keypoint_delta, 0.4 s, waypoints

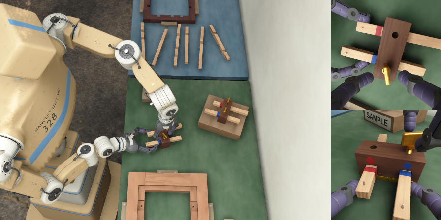R -16 1470 742, 80 46 38, 43 0 -90, 63, tips 0 -42 146, 0 38 146. L 41 1408 731, 0 100 0, 84 0 54, 33, tips 0 25 146, 0 -24 146. Base. Camera 1495, 3 85 52, 100 -3 0

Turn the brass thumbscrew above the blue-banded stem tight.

R500500500506500487494500514t500514498i500478495 L500504500491499493510499507t500493500i500506500 B500500500
